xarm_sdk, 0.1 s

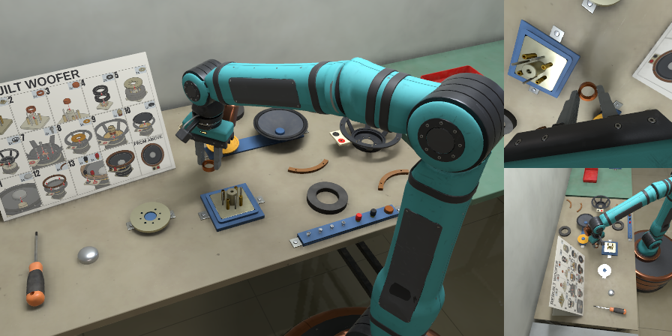R 503 301 71, 0 0 -100, 60 80 0, 33. Camera -450 467 901, 72 -21 -66, -25 -97 3
arm.set_servo_cartesian([503.1, 300.5, 70.9, 179.9, 0.2, 143.1])
arm.set_gripper_position(257)

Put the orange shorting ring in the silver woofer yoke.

arm.set_servo_cartesian([446.5, 281.7, 92.8, 180.2, -0.1, 143.2])
arm.set_gripper_position(0)
